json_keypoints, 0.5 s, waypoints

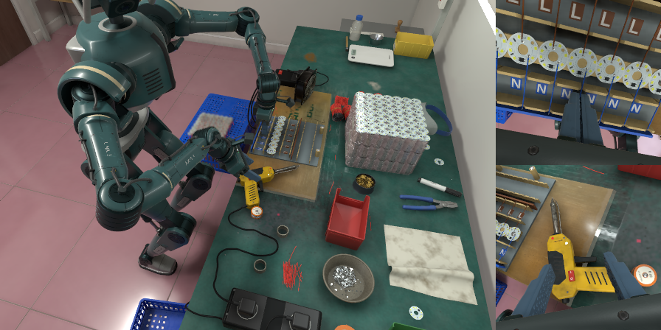R 439 -138 101, 55 31 -78, 48 -87 -1, 62. L 437 132 28, 1 0 -100, -7 -100 0, 0. Base. Camera 550 -822 868, -12 67 -73, 98 19 1
{"right": {"points": [372.6, -175.2, 194.3, 418.5, -102.0, 101.5, 458.5, -174.2, 101.0]}, "left": {"points": [435.8, 132.3, 148.4, 436.0, 122.1, 28.4, 437.5, 142.5, 28.5]}, "base": [0.0, 0.0, 0.000]}

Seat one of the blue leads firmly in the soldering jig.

{"right": {"points": [372.2, -175.2, 194.3, 418.4, -102.0, 101.6, 458.3, -174.2, 101.1]}, "left": {"points": [434.3, 132.5, 149.4, 434.0, 118.4, 29.4, 436.2, 146.7, 29.5]}, "base": [-0.1, 0.0, 0.000]}
